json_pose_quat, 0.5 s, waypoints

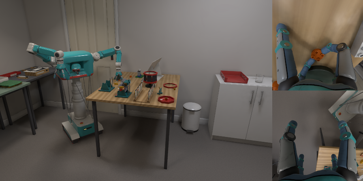R 474 -278 224, -1 0 -100, 0 100 0, 126, tips 0 -73 123, 72 0 123, 0 72 123, -72 0 123. L 303 464 0, 0 0 -100, 26 -97 0, 27, tips 0 21 110, 91 0 113, 0 -19 110, -91 0 113. Base. Camera 2324 -721 714, -76 55 -34, 59 81 0
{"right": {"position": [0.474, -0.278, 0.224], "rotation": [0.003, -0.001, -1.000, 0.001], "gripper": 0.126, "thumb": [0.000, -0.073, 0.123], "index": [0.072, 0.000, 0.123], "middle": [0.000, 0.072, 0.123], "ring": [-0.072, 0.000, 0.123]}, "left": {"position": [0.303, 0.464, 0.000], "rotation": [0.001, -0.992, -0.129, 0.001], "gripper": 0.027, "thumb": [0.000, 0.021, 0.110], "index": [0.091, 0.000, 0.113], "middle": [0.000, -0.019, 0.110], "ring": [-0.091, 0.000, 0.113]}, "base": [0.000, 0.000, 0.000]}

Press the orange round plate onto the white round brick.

{"right": {"position": [0.475, -0.278, 0.224]}, "left": {"position": [0.302, 0.466, 0.032], "gripper": 0.012, "thumb": [0.000, 0.018, 0.109], "index": [0.083, 0.000, 0.118], "middle": [0.000, -0.015, 0.107], "ring": [-0.085, 0.000, 0.117]}}
